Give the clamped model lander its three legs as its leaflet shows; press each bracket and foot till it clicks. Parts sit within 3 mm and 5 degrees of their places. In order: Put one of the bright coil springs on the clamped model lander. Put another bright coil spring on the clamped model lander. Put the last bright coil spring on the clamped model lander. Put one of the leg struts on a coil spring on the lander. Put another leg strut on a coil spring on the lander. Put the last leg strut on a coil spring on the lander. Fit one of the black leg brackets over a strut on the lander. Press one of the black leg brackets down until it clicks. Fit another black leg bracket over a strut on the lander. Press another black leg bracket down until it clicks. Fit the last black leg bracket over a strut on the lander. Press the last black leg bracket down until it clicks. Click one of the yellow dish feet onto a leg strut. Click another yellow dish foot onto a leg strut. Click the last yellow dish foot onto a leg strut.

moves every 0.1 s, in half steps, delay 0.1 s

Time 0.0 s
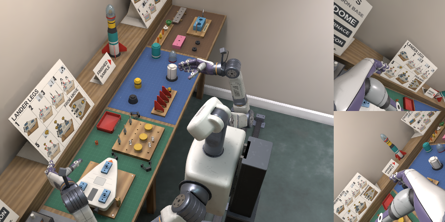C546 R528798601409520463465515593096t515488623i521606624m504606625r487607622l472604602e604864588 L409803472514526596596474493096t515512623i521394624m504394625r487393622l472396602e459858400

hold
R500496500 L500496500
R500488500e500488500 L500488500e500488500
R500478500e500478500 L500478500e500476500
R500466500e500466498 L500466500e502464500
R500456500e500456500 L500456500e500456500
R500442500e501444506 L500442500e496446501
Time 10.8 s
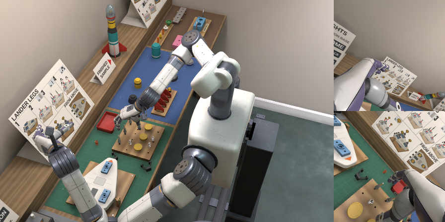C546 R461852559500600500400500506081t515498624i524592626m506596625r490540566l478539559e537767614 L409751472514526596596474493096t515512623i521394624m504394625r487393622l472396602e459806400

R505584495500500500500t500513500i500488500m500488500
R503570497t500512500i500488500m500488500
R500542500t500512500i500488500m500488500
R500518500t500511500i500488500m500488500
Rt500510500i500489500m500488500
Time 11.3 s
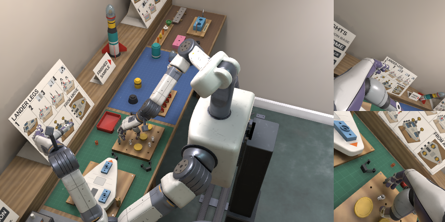C546 R462868558500600500400500506046t515516624i524574626m506578625r490540566l478539559e534777612 L409751472514526596596474493096t515512623i521394624m504394625r487393622l472396602e459806400

Rt500509500i500494500m500493500
Rt500504500i500497500m500495500
Rt500503500m500496500
Ri500498500m500499500
R500502500t501511497i499494498m500495498r500500498l501501499
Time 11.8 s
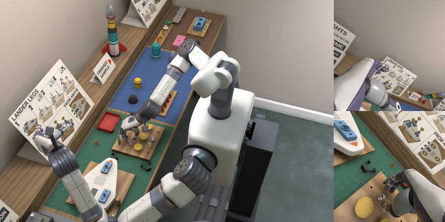C546 R462868558500600500400500506026t515525625i524566626m506567626r490540566l478539559e534778611 L409751472514526596596474493096t515512623i521394624m504394625r487393622l472396602e459806400

R502508498t500506499i500497499m500497499r500500499l501500500
R501516496t500501500i500502500m500499500r499500500
R499522496r500500501l500500501
R500524498
R500522500
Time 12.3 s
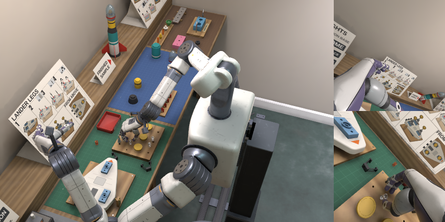C546 R462871558500600500400500506021t515529624i523565625m506565625r490540566l479539560e533779611 L409751472514526596596474493096t515512623i521394624m504394625r487393622l472396602e459806400

R500516502m500501500
hold
hold
hold
Rt500504500i500496500m500496500
hold
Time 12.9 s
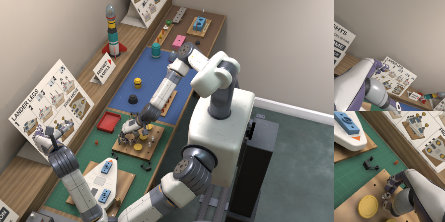C546 R462874558500600500400500506022t515528624i523566625m506566625r490540566l479539560e533782610 L409751472514526596596474493096t515512623i521394624m504394625r487393622l472396602e459806400

Rt500504500i500496500m500496500
Rt500504500i500496500m500495500
Ri500496500
Rt500503500i500495500m500495500
Rt500501500i500495500m500495500
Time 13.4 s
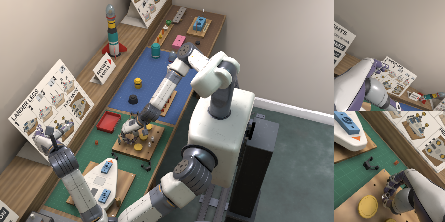C546 R462874558500600500400500506010t515534624i524559625m506559625r490540566l479539560e533782610 L409751472514526596596474493096t515512623i521394624m504394625r487393622l472396602e459806400

Rt499500500i500499500m500499500
Rt500505499i500499499m500499499r500500499l500500499
Rt501510497i499498499m500498498r500500497l500500497
R500498500t502513496i499496498m500496497
R500492500t501510496r500500497l501500497e494488501
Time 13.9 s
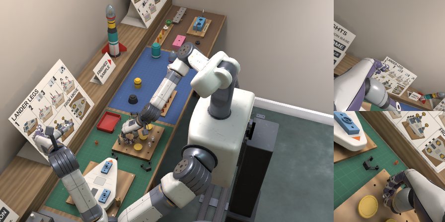C546 R462874558500600500400500506007t515536624i524558625m506558625r490540564l479539558e533782610 L409751472514526596596474493096t515512623i521394624m504394625r487393622l472396602e459806400

R500484498t501510497i499494498m500494498r500500497l501501498e497486503
R500476498t501509497l501501498e499482504
R500470500r500500497l500500498
R500468502r500500497l500500498
R502470500
